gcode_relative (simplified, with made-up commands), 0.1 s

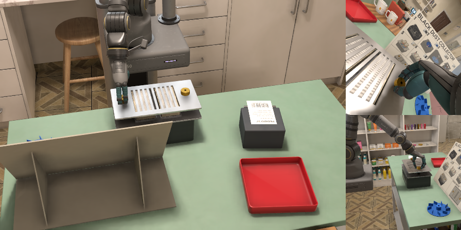R 469 -92 921, -1 0 -100, 98 -20 -1, 20, tips 14 23 104, 20 56 105, 5 57 105. Base. Camera 1562 -179 1748, -75 16 -64, 21 98 0

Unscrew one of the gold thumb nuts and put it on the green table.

G91 G1 X0.0 Y0.6 Z0.9 A0.3 B0.0 C5.9 S5.5
